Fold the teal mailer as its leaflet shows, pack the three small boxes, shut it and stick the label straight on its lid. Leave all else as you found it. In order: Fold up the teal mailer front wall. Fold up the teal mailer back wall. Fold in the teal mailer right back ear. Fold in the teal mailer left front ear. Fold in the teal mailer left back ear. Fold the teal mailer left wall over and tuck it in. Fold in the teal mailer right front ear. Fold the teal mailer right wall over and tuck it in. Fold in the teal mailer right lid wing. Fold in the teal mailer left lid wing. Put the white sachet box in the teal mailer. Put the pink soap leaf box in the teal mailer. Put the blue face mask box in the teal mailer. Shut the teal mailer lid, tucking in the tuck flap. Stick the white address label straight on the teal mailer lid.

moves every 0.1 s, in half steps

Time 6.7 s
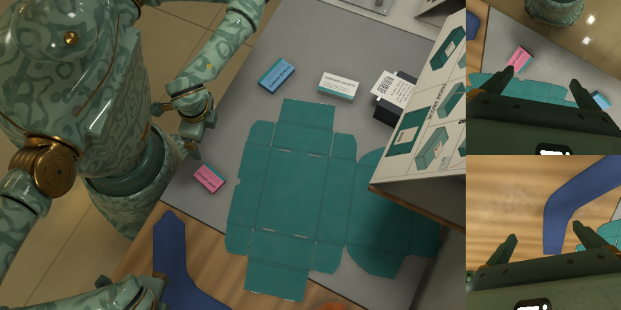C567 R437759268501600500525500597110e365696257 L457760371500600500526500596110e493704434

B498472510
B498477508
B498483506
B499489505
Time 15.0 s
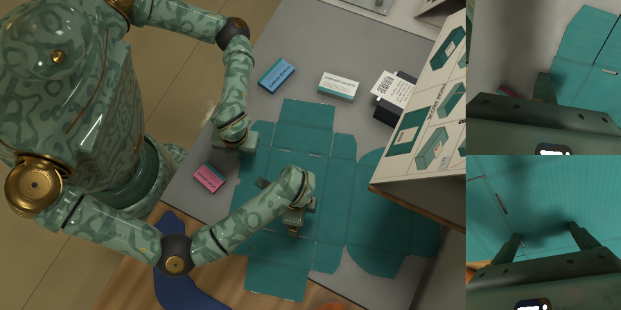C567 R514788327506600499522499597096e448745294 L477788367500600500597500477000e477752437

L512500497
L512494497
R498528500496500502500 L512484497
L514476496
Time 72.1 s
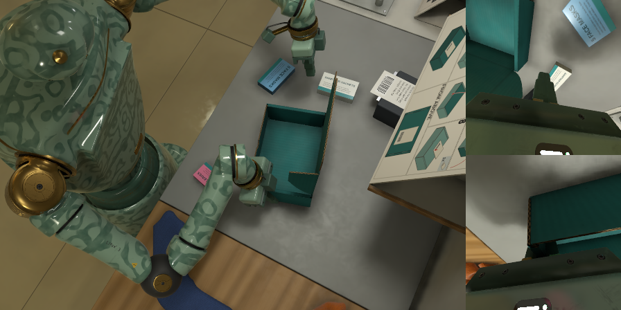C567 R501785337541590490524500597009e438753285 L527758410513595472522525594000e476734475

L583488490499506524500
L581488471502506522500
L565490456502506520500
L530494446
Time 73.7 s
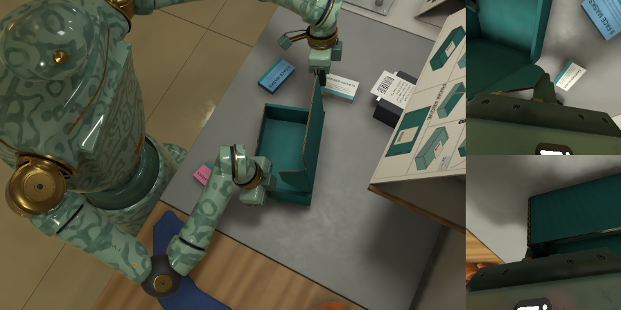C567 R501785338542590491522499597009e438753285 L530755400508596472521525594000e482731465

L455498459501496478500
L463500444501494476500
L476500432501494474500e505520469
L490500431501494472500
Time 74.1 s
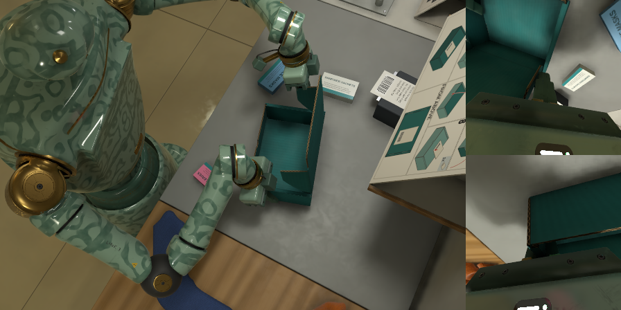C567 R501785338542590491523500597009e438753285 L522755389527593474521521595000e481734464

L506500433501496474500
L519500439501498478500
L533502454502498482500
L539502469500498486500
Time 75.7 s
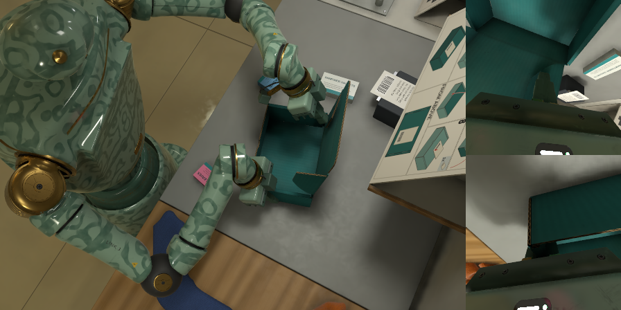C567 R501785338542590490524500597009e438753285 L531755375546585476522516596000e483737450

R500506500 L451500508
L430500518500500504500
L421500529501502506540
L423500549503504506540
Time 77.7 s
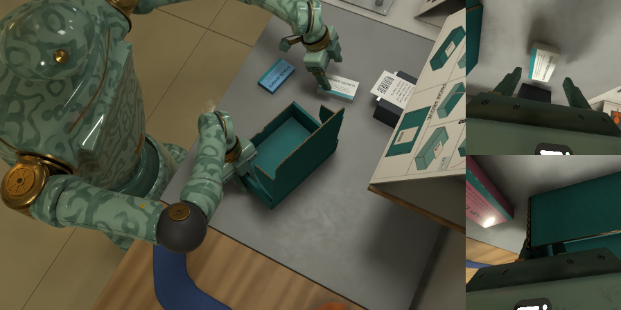C567 R484786348529590468575499567025e458704299 L542772416537592484539501592082e473742474

R495454507
R487426514
R482406518
R475406509502498500500
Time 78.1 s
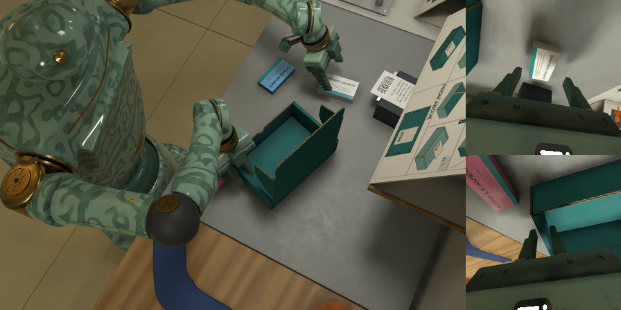C567 R482772349528591469575499567026e456693300 L542772416538591484540500592082e473742474

R462432486514496496500
R454462463526494495474
R453488445534492494500e442532366
R465502440536490494500
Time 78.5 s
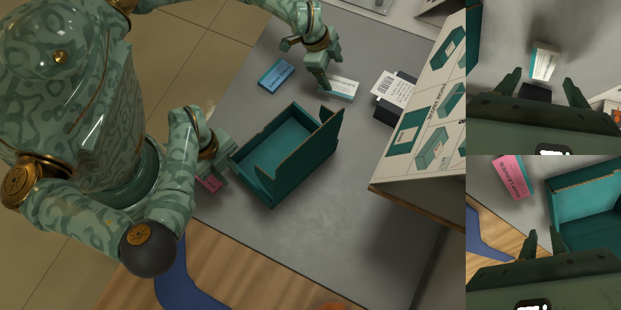C567 R474762343533593485571486569026e447689282 L542772416538591484540500592082e473742474

R493512440536490494500
R522514443536490494500
R546518442538490494500 L500500500
R560520443537490492500
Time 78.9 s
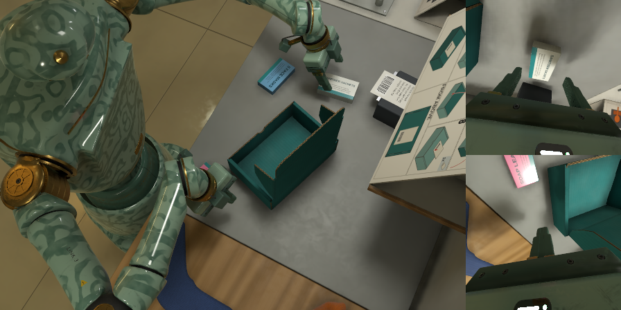C567 R477765330537592513565465567000e427705257 L542772416538591484540500592082e473742474

R566520446535490492500
R567520456535490492500
R568520476537490490500
R568524500537492490500
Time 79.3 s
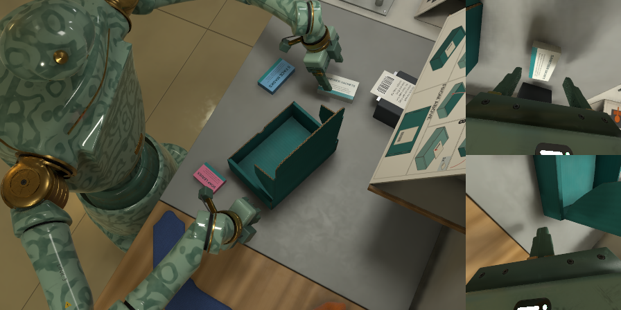C567 R491769321539583539558445560000e416715250 L542772416538591484540500592082e473742474

R571526526535492490500
R569526540533492492500
R557522542529492493500
R542516531521494494500
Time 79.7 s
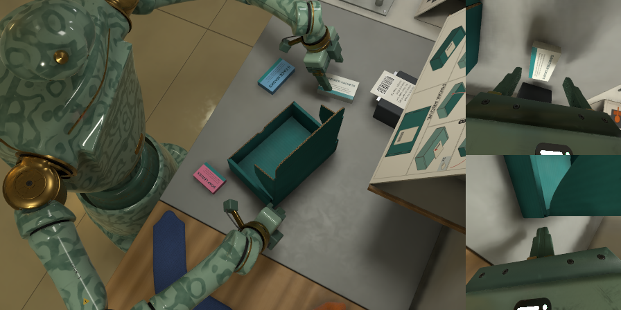C567 R505775327541569560551429548000e422725255 L542772416538591484540500592082e473742474

R520508520512498497500
hold
hold
hold
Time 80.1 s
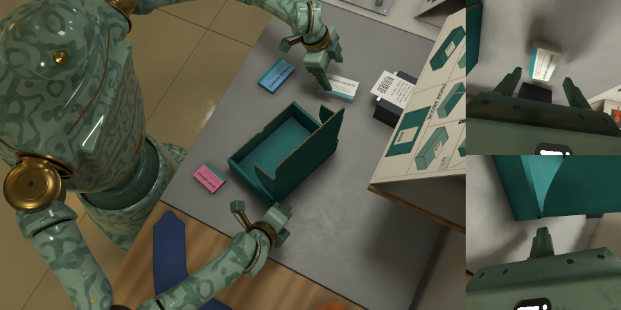C567 R508776329541565563550426544000e423728256 L542772416538591484540500592082e473742474

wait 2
R498498502 L498498500
R498496504500498500500 L498496500
R498498502
hold
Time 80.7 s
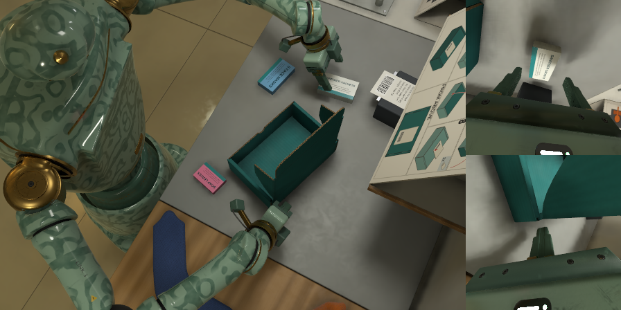C567 R508776330540565564550426545000e424728257 L542772416538591484540500592082e473742474

hold
R498498500 L504516496
L511534491
L515548486
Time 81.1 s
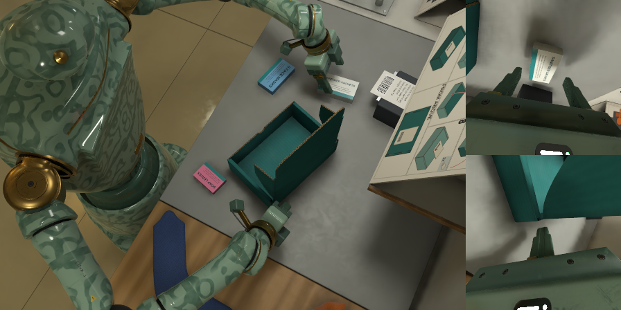C567 R507776330540565564550426545000e424728257 L543775415538591484540500592082e473744473

L517550488
L513544492
L509532495
L504518498
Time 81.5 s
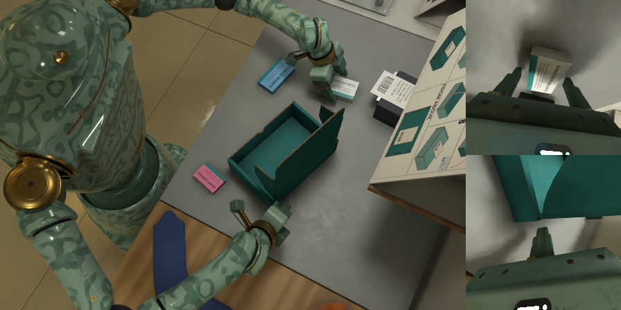C567 R508776330540565564550426545000e424728257 L547784413537591484540500592082e473747469

hold
hold
L500498500500502500493
hold
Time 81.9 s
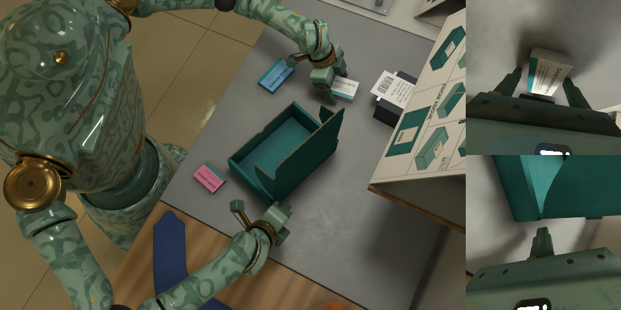C567 R508776330540565564550426545000e424728257 L547785413538591484540500592081e473748469

L500498500500500500493
L498498500
L498498500500500500493
hold
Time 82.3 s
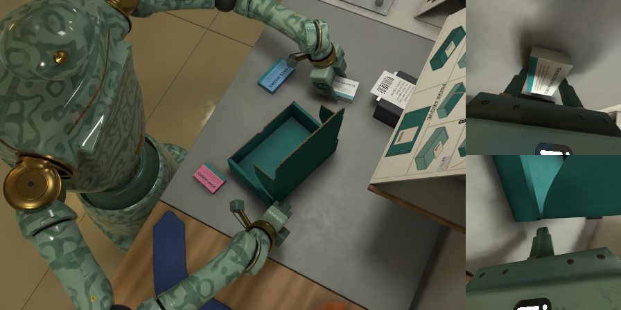C567 R508776330540565564550426545000e424728257 L547785413537591484540500592061e473748469

L500500500500500500493
hold
L498498500500500500495
hold
hold
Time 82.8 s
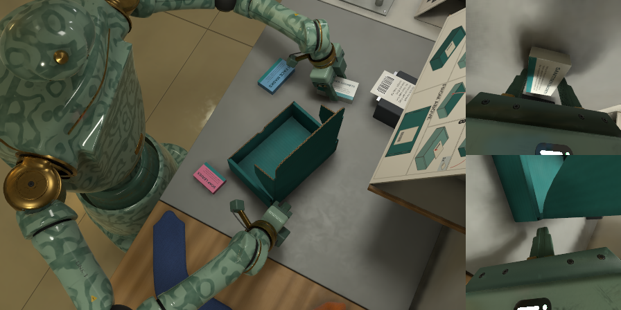C567 R508776330540565564550426545000e424728257 L547785413537591483540500592057e473748469

L492468503
L487436506
L478412504
L472408499
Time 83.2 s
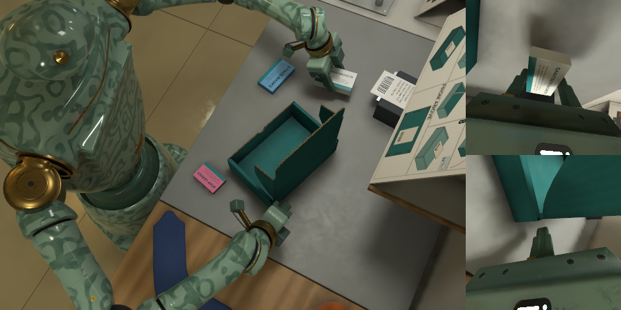C567 R508776330540565564550426545000e424728257 L544774413537591484540500592057e474743472

L455426475500508500500
L438450449500516500500
L428470432500522500500
L427482428500522500500
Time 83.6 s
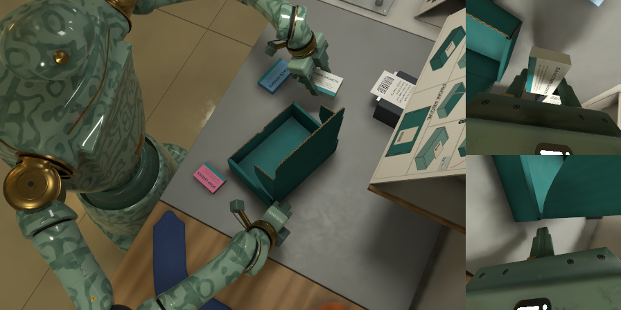C567 R508776330540565564550426545000e424728257 L530763403536591480551499586057e475739472

L425492426500522502500
L425494424498522502500e511508469
L432496419498524502500e513510458
L444500414500524500500e518510446
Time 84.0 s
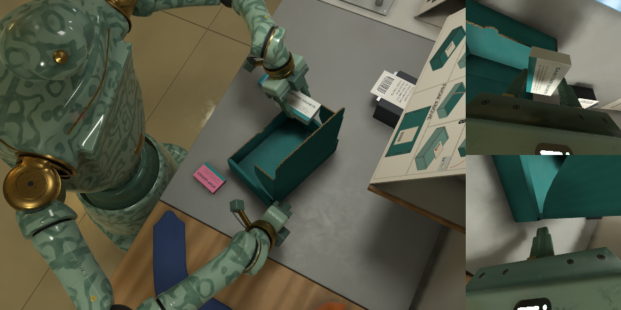C567 R508776330540565564550426545000e424728257 L517762389532591475562500578057e478740466

L467502407500522500500e520510429
L489512405500522500500
L503538423500516500500
L506568447500510498500
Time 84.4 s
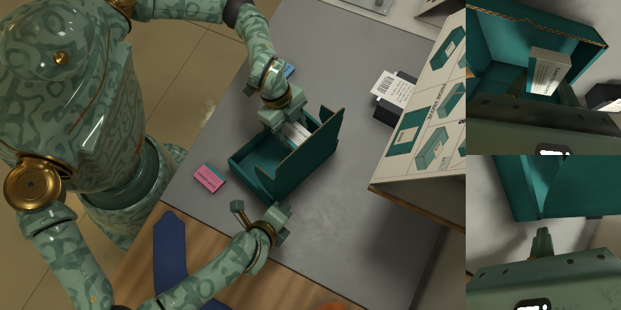C567 R508776330540565564550426545000e424728256 L514768369527592471574500568057e481743450

L507586471
L509588487
L506566495
L502540498
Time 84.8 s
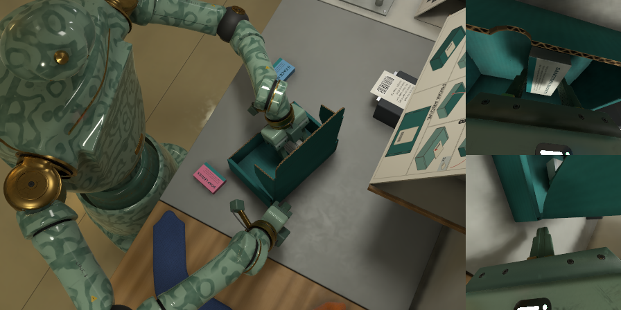C567 R508776330540566564550426545000e424728256 L515783365528591470575499567057e476753447

L500518500
L500506502
L500502502500500500500
hold
L500502502500500500512
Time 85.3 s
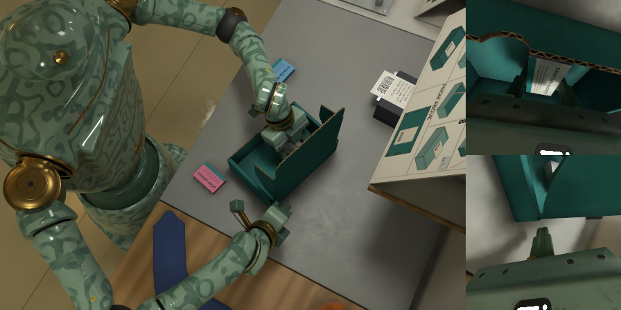C567 R507776330540565564550426545000e424728256 L515785365527591470574500567057e475754447

L500500502
hold
hold
L498492502
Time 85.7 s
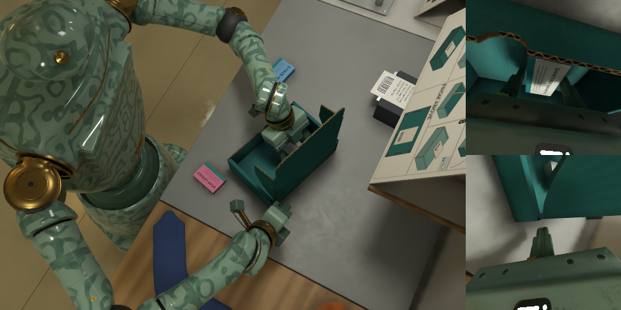C567 R507776330540565564550426545000e424728256 L515785365527591470574500567069e475754447

L495466507
L489432513
L484408516
L476400517
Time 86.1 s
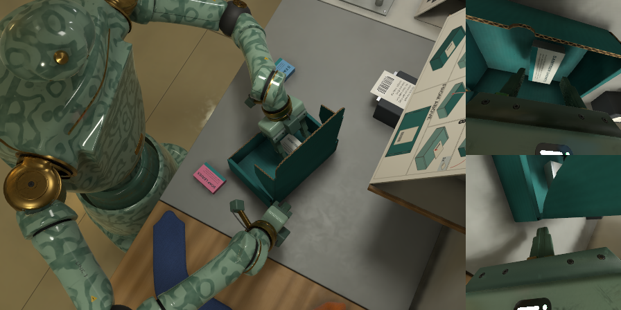C567 R508776330540565564550426545000e424728256 L513773368528591470574500567069e479748449

L449418508500498502500
L419444497502496504500
L400474485e515470486
L391492478504498504504e511478475
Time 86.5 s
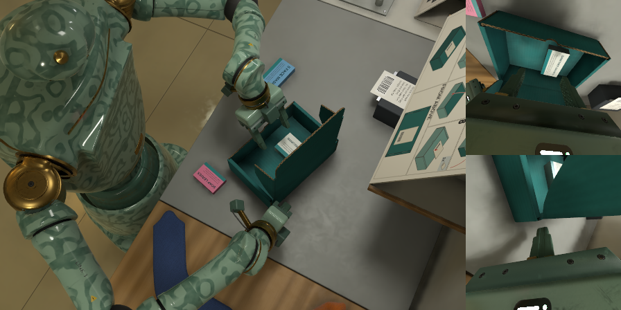C567 R507776330540565564550426545000e424728256 L498761368527592471573500568069e483739450

L389500476505496506500e512476464
L389500476505496506500e515468456
L387502477505496506500e516464446
L388508474
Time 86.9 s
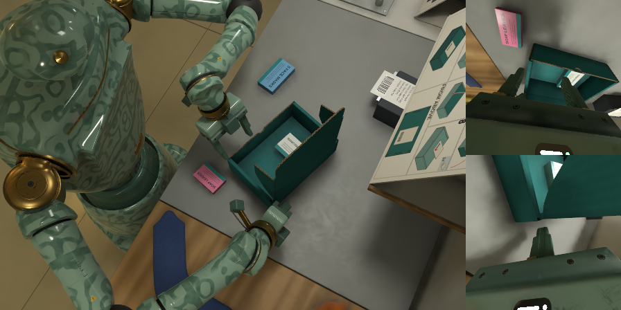C567 R508776330540565564550426545000e424728257 L475761363525593475571500570073e486732441

L400528467503496506500
L417550463505496506500
L444558464e483536440
L462552470502498504500e479544460
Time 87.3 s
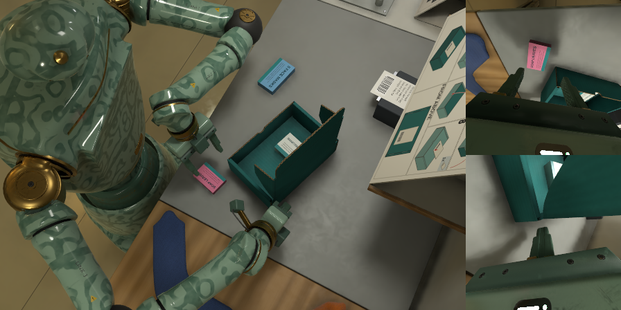C567 R507776330540565564550426545000e424728257 L458770356524595478570499572073e485733426

L480532484
hold
hold
hold
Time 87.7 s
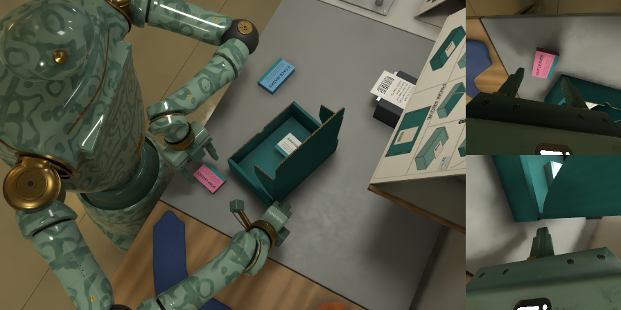C567 R508776330540565564550426545000e424728257 L456774354522595479569500572073e483737424

L504526496500502500500
L507550491
L507556493
L507546493e479546508
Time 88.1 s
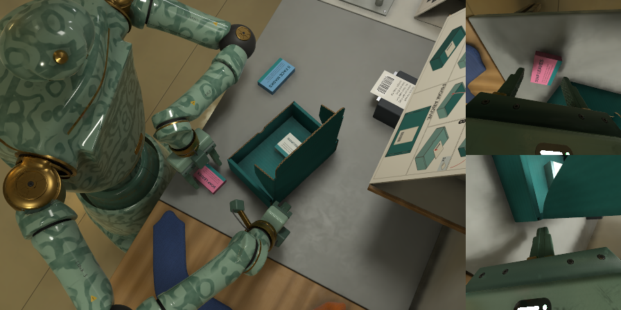C567 R508776330540565564550426545000e424728257 L457783352522595479569500572073e480744425

L504526496
hold
hold
L498500500500500500493
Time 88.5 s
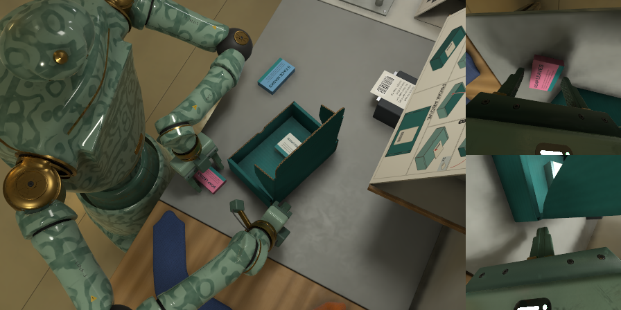C567 R508776330540565564550426545000e424728257 L458786352522595479570500572073e478748426

hold
L498498500500500500493
hold
L500498502500500498493
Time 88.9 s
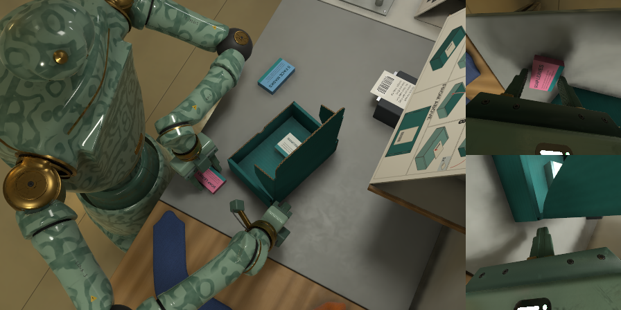C567 R508776330540565564550426545000e424728257 L457786352522595479569500572059e478748426

hold
L500500500500500500493
hold
hold
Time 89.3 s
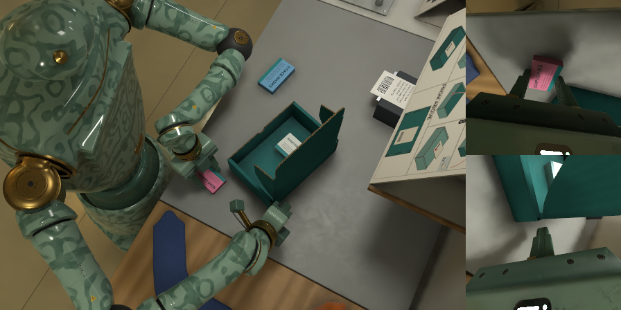C567 R507776330540565564550426545000e424728257 L458786352523595479569500572049e478748426

hold
L494464505500502500495
L491428509
L497406512500500500500
